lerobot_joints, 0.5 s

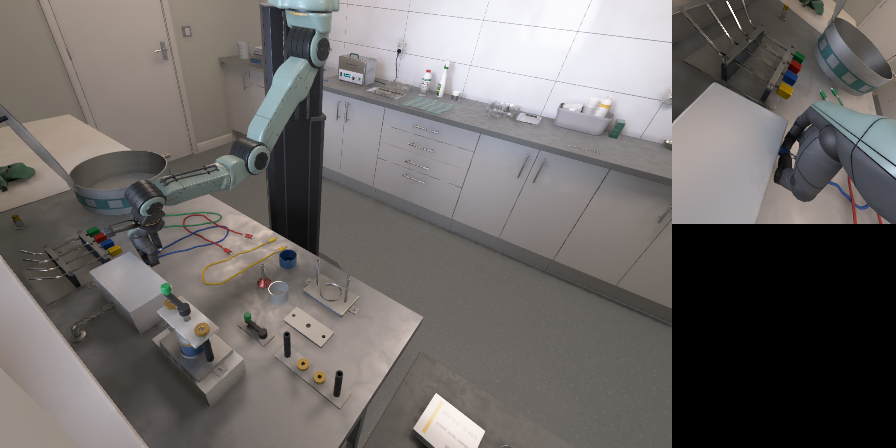R joints 55 40 58 -23 -100 98, 396 -567 37, 23 7 -97, -88 -40 -24, 0, tips 21 44 127, 25 68 130, 8 54 76, -13 52 68. Torso joints 703. Base. Camera 1232 -342 745, -74 32 -59, 35 94 7
{"j1.pos": 54.9, "j2.pos": 39.8, "j3.pos": 57.8, "j4.pos": -23.2, "j5.pos": -99.7, "j6.pos": 97.8, "grip.pos": 0, "thumb_x.pos": 21.0, "thumb_y.pos": 43.6, "thumb_z.pos": 127.0, "index_x.pos": 24.9, "index_y.pos": 67.9, "index_z.pos": 130.1, "middle_x.pos": 8.1, "middle_y.pos": 53.8, "middle_z.pos": 75.8, "ring_x.pos": -13.4, "ring_y.pos": 51.8, "ring_z.pos": 67.8, "t1.pos": 703.1, "forward.pos": 0.0, "left.pos": 0.0, "turn_left.pos": 0.0}

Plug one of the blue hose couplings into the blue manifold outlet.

{"j1.pos": 54.7, "j2.pos": 41.7, "j3.pos": 54.3, "j4.pos": -23.2, "j5.pos": -97.2, "j6.pos": 96.9, "grip.pos": 0, "thumb_x.pos": 26.6, "thumb_y.pos": 71.0, "thumb_z.pos": 108.9, "index_x.pos": 30.8, "index_y.pos": 39.8, "index_z.pos": 109.0, "middle_x.pos": 8.0, "middle_y.pos": 53.3, "middle_z.pos": 76.5, "ring_x.pos": -13.4, "ring_y.pos": 51.1, "ring_z.pos": 68.0, "t1.pos": 703.2, "forward.pos": -0.1, "left.pos": 0.0, "turn_left.pos": 0.0}
